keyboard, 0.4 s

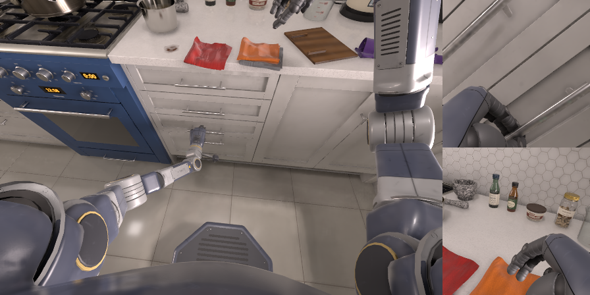R 142 179 505, -47 85 23, 10 -20 97, 30, tips 15 25 125, 24 70 126, 7 69 126, -10 41 66, -21 39 60. L -93 728 559, 8 68 73, -6 73 -68, 0, tips 15 -44 122, 17 -53 124, 6 -49 123, -10 -43 56, -22 -42 51. Base. Head 6 57. Camera 757, 0 84 54, 100 0 0

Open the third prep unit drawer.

L> a2 f2 s18 i1 index -1 2 -1 middle 0 1 0
